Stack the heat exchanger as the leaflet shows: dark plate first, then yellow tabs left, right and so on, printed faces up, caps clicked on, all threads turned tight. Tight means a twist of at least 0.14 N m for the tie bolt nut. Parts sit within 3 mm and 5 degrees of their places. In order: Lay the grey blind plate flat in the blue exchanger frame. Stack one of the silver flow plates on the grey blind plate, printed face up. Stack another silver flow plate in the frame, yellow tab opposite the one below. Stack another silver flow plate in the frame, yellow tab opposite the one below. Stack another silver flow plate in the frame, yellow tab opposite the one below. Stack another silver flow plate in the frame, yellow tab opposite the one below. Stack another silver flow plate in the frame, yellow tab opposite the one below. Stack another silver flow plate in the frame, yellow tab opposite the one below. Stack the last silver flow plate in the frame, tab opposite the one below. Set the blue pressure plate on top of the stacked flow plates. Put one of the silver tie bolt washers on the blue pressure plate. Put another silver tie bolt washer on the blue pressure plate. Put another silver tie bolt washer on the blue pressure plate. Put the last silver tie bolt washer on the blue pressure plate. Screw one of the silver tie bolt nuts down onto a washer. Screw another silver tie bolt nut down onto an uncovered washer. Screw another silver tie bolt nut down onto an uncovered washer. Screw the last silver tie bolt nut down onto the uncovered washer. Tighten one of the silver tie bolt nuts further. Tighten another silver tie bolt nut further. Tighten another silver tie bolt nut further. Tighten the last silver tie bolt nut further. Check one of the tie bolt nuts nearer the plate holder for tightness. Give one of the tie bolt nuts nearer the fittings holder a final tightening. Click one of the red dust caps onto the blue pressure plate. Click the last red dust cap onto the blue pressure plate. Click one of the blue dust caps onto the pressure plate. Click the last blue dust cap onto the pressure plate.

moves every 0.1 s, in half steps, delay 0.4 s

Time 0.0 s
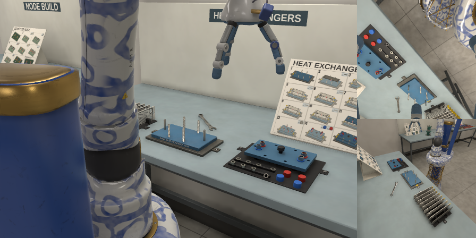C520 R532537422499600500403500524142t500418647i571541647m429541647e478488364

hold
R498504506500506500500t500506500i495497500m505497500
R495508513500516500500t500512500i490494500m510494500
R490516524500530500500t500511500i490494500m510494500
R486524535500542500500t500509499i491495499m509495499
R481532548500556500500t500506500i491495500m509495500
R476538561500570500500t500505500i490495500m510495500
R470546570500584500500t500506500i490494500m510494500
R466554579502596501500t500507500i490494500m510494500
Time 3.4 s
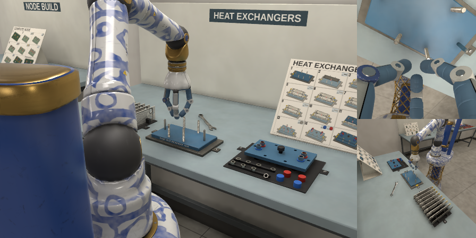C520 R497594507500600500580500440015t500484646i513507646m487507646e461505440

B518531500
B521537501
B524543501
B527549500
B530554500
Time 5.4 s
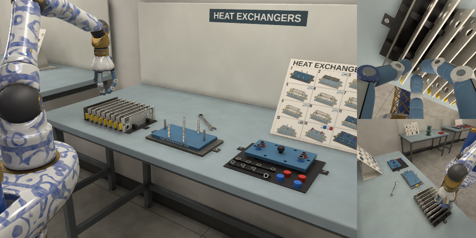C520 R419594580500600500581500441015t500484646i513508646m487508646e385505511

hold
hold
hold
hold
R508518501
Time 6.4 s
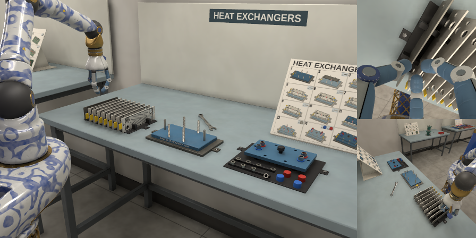C520 R413596587500600500581500441015t500484646i513508646m487508646e376505521

hold
hold
R500512500
R500526500
R498530499
R497526501
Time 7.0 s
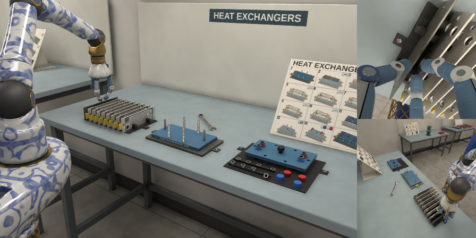C520 R414603587500600500581500441015t500484646i513508646m487508646e377508524

R500516500
R500506500
hold
hold
Rt500504500i496498500m504498500
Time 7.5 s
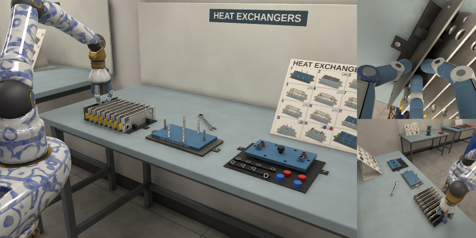C520 R414609588500600500581500441015t500484646i513508646m487508646e377510526

hold
Rt500504500i496498500m504498500
Rt500504500i496498500m504498500
Rt500504500i496498500m504498500
Rt500499500i496497500m504497500
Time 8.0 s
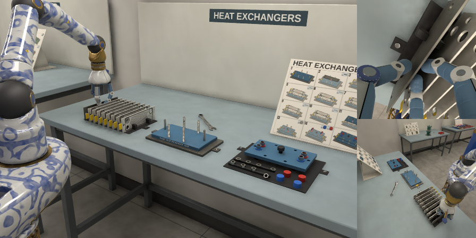C520 R414610588500600500581500441014t500485646i513507646m487508646e377510526

Ri495497500m499499500
Rt500505498i495496497m505496497
Rt500515493i486491490m515491490
Rt500522488i477486480m525486481
R500492500t500523486i475485477m526485478
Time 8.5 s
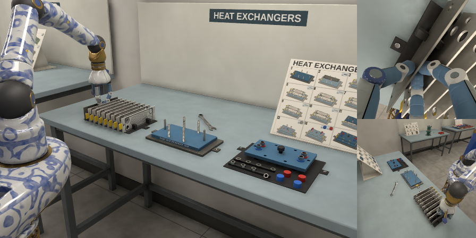C520 R414610588500600500581500441004t500489647i508505647m492505647e377510526

R500476500i475485479
R500460500i476485479
R500448500
R500438500
R500432500
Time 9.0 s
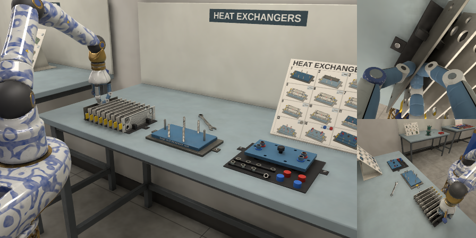C520 R414609588500600500581500441000t500491646i505504646m494504646e377510526

R502444501499496497500
R506474500498486495500
R509494499495474491500
R514502497493460486500
R517502496493448480500
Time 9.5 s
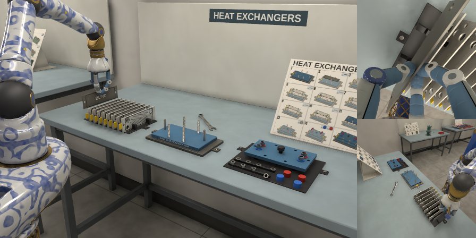C520 R414595588500600500581500441000t500491646i505504646m494504646e377505521

R523502492493436476500
R527504485495424470500
R532506478499412465500
R533504470506408464500
R537504467511412466500
